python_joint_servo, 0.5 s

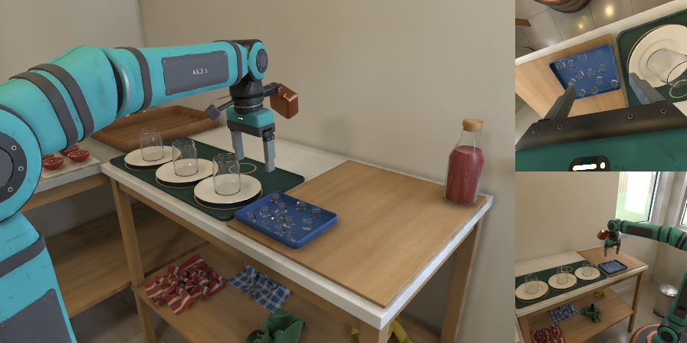R joints -9 -7 100 -2 84 20, 591 74 168, 5 -3 -100, 19 98 -2, 96. Camera -60 -451 500, 72 57 -40, 61 -79 -4
arm.servo_j([-0.153, -0.121, 1.743, -0.036, 1.471, 0.352])
arm.gripper.move(0.096)

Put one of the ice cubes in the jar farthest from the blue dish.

arm.servo_j([-0.069, -0.125, 1.747, -0.002, 1.512, 0.204])
